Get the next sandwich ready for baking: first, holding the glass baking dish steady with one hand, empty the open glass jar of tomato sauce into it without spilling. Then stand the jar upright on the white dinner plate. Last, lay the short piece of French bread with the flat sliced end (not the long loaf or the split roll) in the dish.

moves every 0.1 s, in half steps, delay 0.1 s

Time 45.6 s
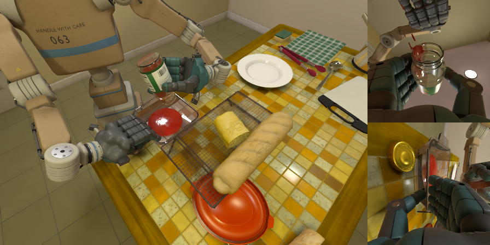C554 R464629331561550561536413535005t500479680i543510683m514510683r486510683l457510683e369594354 L481586352420471447560474424067t500548680i543455684m514455684r486455684l457455684e506607466

L498494501
hold
hold
L497494503498500501500
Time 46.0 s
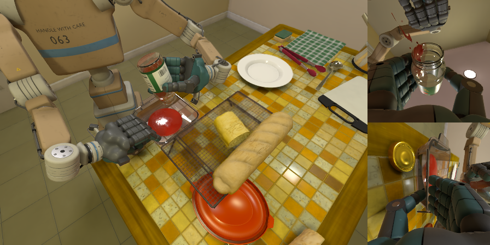C554 R464629331561550561536413535005t500479680i543510683m514510683r486510683l457510683e369594354 L481586352421470447560475424067t500548680i543455684m514455684r486455684l457455684e506607466

hold
L497494503501502502500
hold
hold
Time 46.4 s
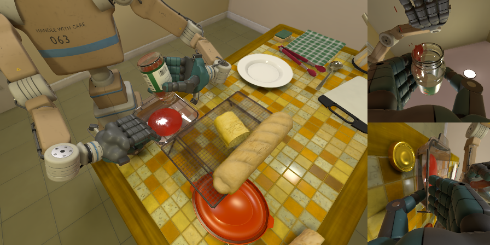C554 R464629331561550561536413535005t500479680i543510683m514510683r486510683l457510683e369594354 L481586352421470447560476424067t500548680i543455684m514455684r486455684l457455684e505607466

L497496500
hold
L498494501501500502500
hold
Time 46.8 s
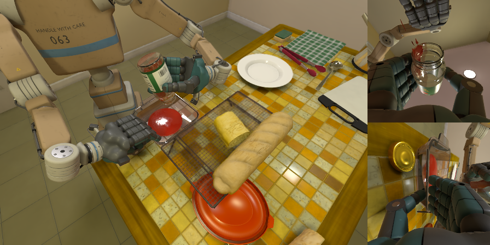C554 R464629331561550561536413535005t500479680i543510683m514510683r486510683l457510683e369594354 L481586352421470447560476424067t500548680i543455684m514455684r486455684l457455684e505607466

hold
hold
L498494501
hold
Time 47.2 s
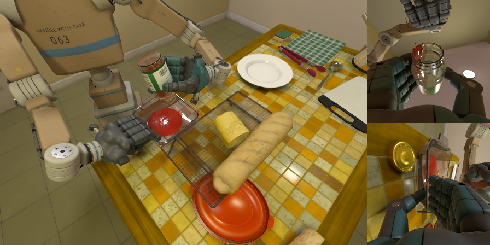C554 R464629331561550561536413535005t500479680i543510683m514510683r486510683l457510683e369594354 L481586352421469447560477424067t500548680i543455684m514455684r486455684l457455684e505607466

L498494501501500502500
hold
hold
hold
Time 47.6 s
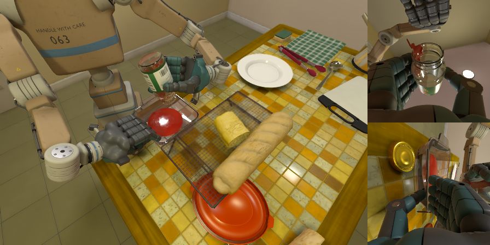C554 R464629331561550561536413535005t500479680i543510683m514510683r486510683l457510683e369594354 L481585352421469447560478423067t500548680i543455684m514455684r486455684l457455684e505607466

hold
hold
L498494501501500502500
hold
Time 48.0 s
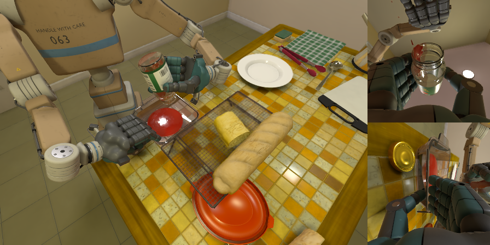C554 R464629331561550561536413535005t500479680i543510683m514510683r486510683l457510683e369594354 L481585352421469447560478423067t500548680i543455684m514455684r486455684l457455684e505607466

hold
hold
L497494503500502500500
hold
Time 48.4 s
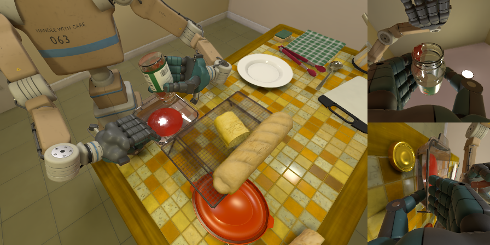C554 R464629331561550561536413535005t500479680i543510683m514510683r486510683l457510683e369594354 L482585352421469447560479423067t500548680i543455684m514455684r486455684l457455684e505607466

L497494500501500502500
hold
Ri500497499m500497499r500493496
hold
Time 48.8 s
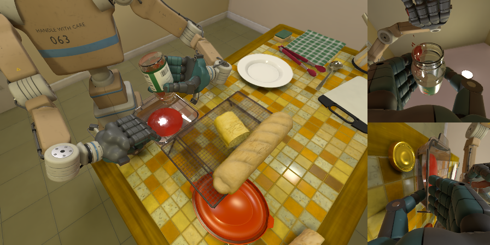C554 R464629331561550561536413535005t500479680i543510683m514510683r486510683l457510683e369594354 L482585351421468447560480423067t500548680i543455684m514455684r486455684l457455684e505607465

hold
L498494501
L498494501501500502500
hold
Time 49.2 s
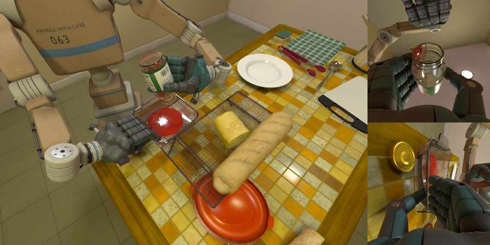C554 R464629331561550561536413535005t500479680i543510683m514510683r486510683l457510683e369594354 L482585351421468447560480423067t500548680i543455684m514455684r486455684l457455684e505607465

hold
hold
hold
hold
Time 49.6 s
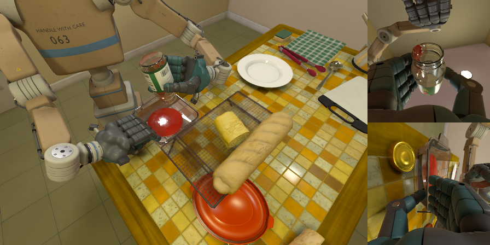C554 R464629331561550561536413535005t500479680i543510683m514510683r486510683l457510683e369594354 L482585351422468447560481423067t500548680i543455684m514455684r486455684l457455684e505607465

hold
hold
hold
hold
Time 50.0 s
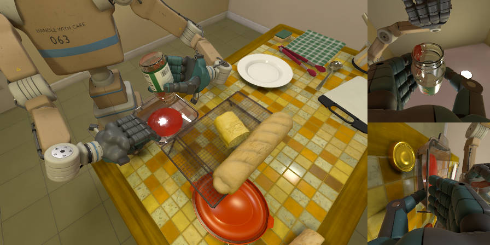C554 R464629331561550561536413535005t500479680i543510683m514510683r486510683l457510683e369594354 L482585351422468447560481423067t500548680i543455684m514455684r486455684l457455684e505607465

hold
hold
hold
hold
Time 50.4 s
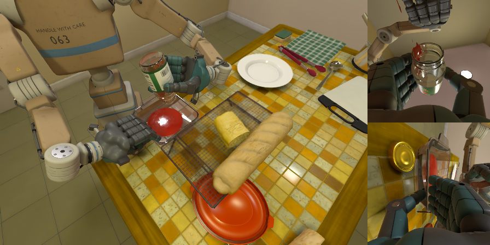C554 R464629331561550561536413535005t500479680i543510683m514510683r486510683l457510683e369594354 L482585351422468447560481423067t500548680i543455684m514455684r486455684l457455684e505607465

hold
hold
hold
hold
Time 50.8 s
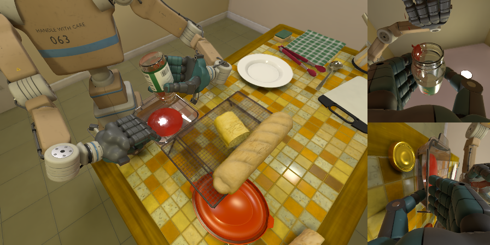C554 R464629331561550561536413535005t500479680i543510683m514510683r486510683l457510683e369594354 L482585351422468447560481423067t500548680i543455684m514455684r486455684l457455684e505607465

hold
hold
hold
hold
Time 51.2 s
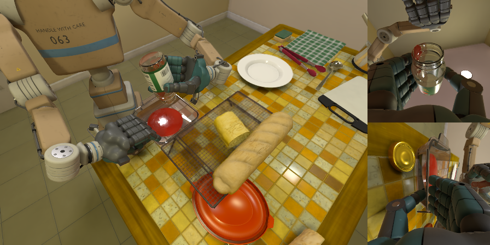C554 R464629331561550561536413535005t500479680i543510683m514510683r486510683l457510683e369594354 L482585351422468447560481423067t500548680i543455684m514455684r486455684l457455684e505607465

hold
hold
hold
hold
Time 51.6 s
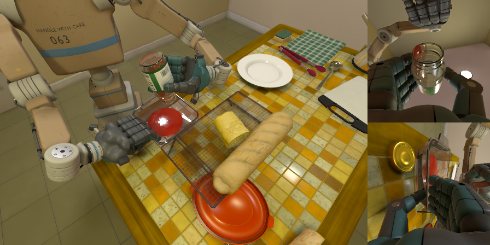C554 R464629331561550561536413535005t500479680i543510683m514510683r486510683l457510683e369594354 L482585351422468447560481423067t500548680i543455684m514455684r486455684l457455684e505607465

hold
L497496503499500498500
L495496504497500497500
L494496502497500497500
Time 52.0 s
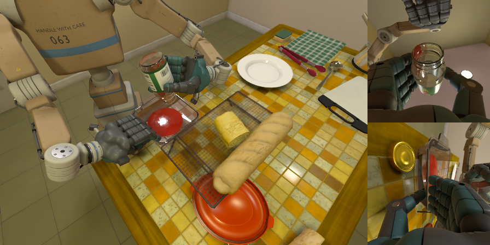C554 R464629331561550561536413535005t500479680i543510683m514510683r486510683l457510683e369594354 L482585351421468447560480423067t500548680i543455684m514455684r486455684l457455684e505607465

L494496502497500497500
L494498502497498497500
L495498504496498495500
L495496504
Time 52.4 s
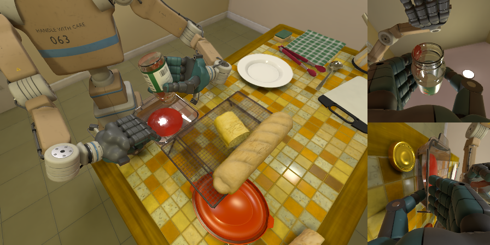C554 R464629331561550561536413535005t500479680i543510683m514510683r486510683l457510683e369594354 L481585352421469447560477424067t500548680i543455684m514455684r486455684l457455684e505607465

L494496502497498497500
L493498503499498496500
L493498503498500494500
L494496502496500495500
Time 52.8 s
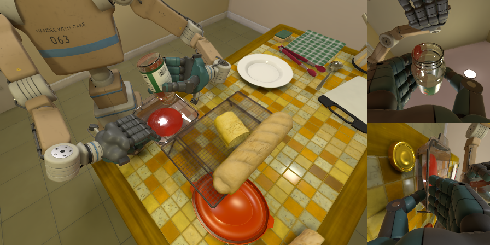C554 R464629331561550561536413535005t500479680i543510683m514510683r486510683l457510683e369594354 L481586352421471447560474424067t500548680i543455684m514455684r486455684l457455684e505607466

L494496502497498497500
L494496505497498497500
L494496505497498497500
L494498502497500497500
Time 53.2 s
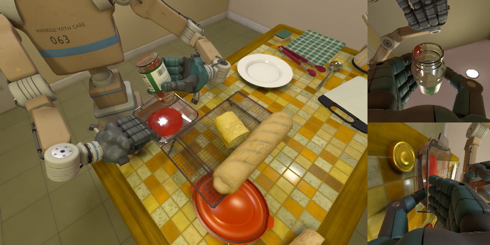C554 R464629331561550561536413535005t500479680i543510683m514510683r486510683l457510683e369594354 L480586352420471447560471426067t500548680i543455684m514455684r486455684l457455684e506607467

L494498502499500496500
L494498502498498494500
L495498504496498495500
L495498504497498497500
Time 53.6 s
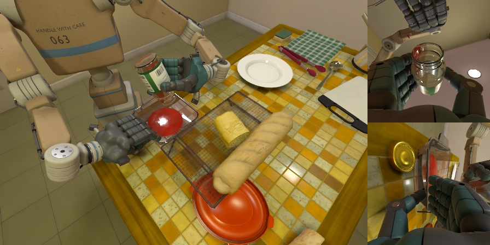C554 R464629331561550561536413535005t500479680i543510683m514510683r486510683l457510683e369594354 L479587352420473446560468427067t500548680i543455684m514455684r486455684l457455684e506606467

L494496502497500497500
L493496503497500497500
L494496502496498495500
L494498502498498494500
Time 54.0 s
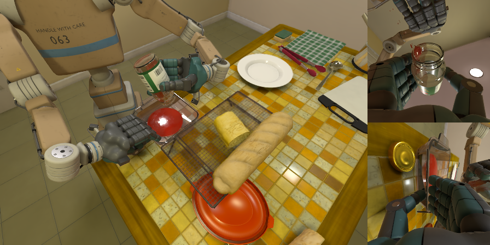C554 R464629331561550561536413535005t500479680i543510683m514510683r486510683l457510683e369594354 L479587353420474447560465428067t500548680i543455684m514455684r486455684l457455684e506606467

L493498503498498494500
L489498506494498492500
L488500507490498488500
L483502508488496482500
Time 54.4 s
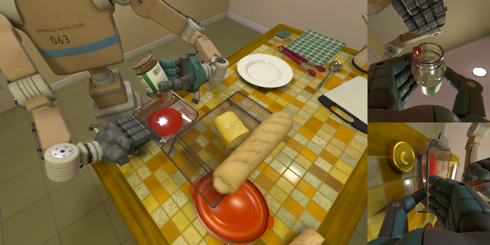C554 R464629331561550561536413535005t500479680i543510683m514510683r486510683l457510683e369594354 L478588353419476446559459430067t500548680i543455684m514455684r486455684l457455684e506606469

L480506511486494476500
L477506513482494471500
L476506514479496468500
L474506513479496468500
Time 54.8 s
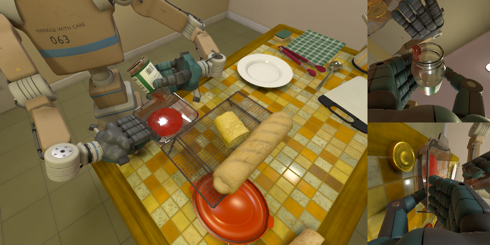C554 R464629331561550561536413535005t500479680i543510683m514510683r486510683l457510683e369594354 L474590355418485445552441439067t500548680i543455684m514455684r486455684l457455684e507603472

L474506513479496468500
L476504514478498469500
L476504514478500469500
L476504514479500468500
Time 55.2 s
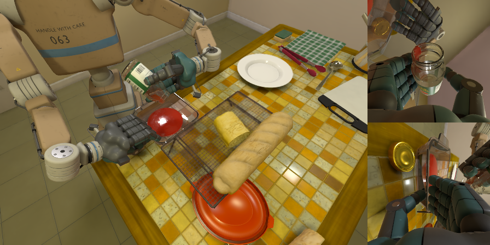C554 R464629331561550561536413535005t500479680i543510683m514510683r486510683l457510683e369594354 L469593358417495445537421451067t500548680i543455684m514455684r486455684l457455684e509599476

L476502514479500468500
L479500515478500469500
L481500515476502470500
L481500515475504472500
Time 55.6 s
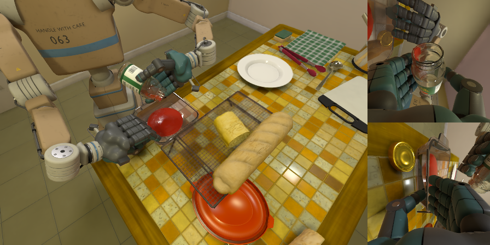C554 R464629331561550561536413535005t500479680i543510683m514510683r486510683l457510683e369594354 L464594360417506445516407466067t500548680i543455684m514455684r486455684l457455684e511593480

L483502514475504472500
L483502514473504473500
Rt500504499i500498500m500498500r500494497 L486500514473504473500
Rt500501500i500499500m500499500r500498499l500499500 L487500513473506473500
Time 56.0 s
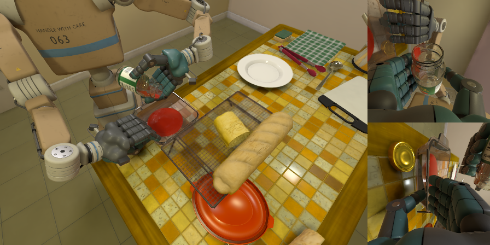C554 R464629331561550561536413535005t500479680i543510683m514510683r486510683l457510683e369594354 L461596363417512445495401485067t500548680i543455684m514455684r486455684l457455684e513588482

Rt500499500i500501500m500501500r500501500l500501500 L489500512473506473500
Rt500499500i500501500m500501500r500501500l500501500 L495500509476506473500
Rt500498500i500502500m500502500r500502500l500502500 L499498506475506472500
Rt500497500i500502500m500502500r500502500l500502500 L506496501475504472500
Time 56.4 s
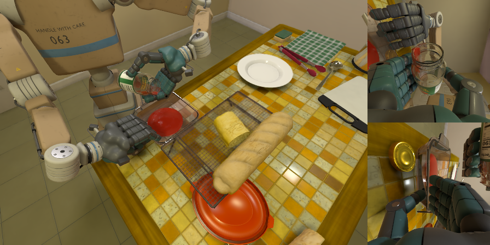C554 R463629331561550561536413535008t500478680i543512683m514512683r486512683l457512683e369594354 L460597364418519445474404505067t500548680i543455684m514455684r486455684l457455684e514583484

Rt500493500i500507500m500507500r500507500l500507500 L512496498475504472500
Rt500487501i500517500m500514500r500513500l500513500 L517498496476504470500
Rt500490501m500514500r500514500l500514500 L522498492476502470500
R495490504t500494500i500511500 L522496492476502470500
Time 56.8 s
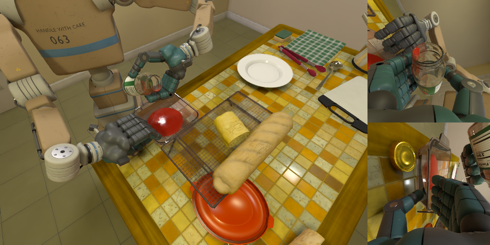C554 R463629331561550561536413535024t500471680i543521684m514521684r486521684l457521684e369594354 L463598363422526443454414524067t500548680i543455684m514455684r486455684l457455684e517577484

R491484502t500499500i500505500 L522496492476502470500
R486476496 L522498492476500470500
R482468491 L522498492476500470500
R475458485500502500500 L521496494476502470500
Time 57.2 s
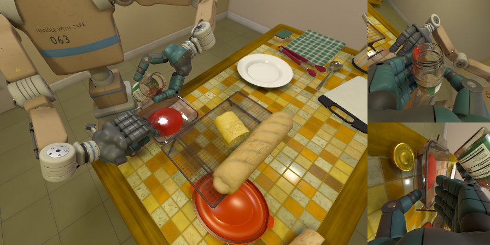C554 R462626330561550561536413535034t500468680i543528684m514528683r486528683l457528683e368594354 L469598360428532439437432539067t500548680i543455684m514455684r486455684l457455684e518570484

R465452482 L522496492476502470500
R451452481500506500500 L521498494476502470500
R437452479500510500500 L522498495476502470500
R421458476502512499500 L522496495476502470500
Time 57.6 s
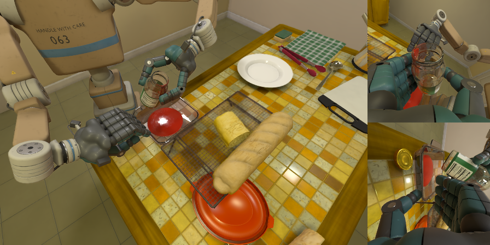C554 R454617325564551558537414534034t500468680i543528684m514528684r486528684l457528684e363596352 L474599357434536434425456550067t500548680i543455684m514455684r486455684l457455684e519565484

R415462474502514499500 L521496494477500472500
R420468477502514499500 L517496496480500475500
R432474483502512499500 L513496500484502480500
R453482489502508499500 L510496502491500486500
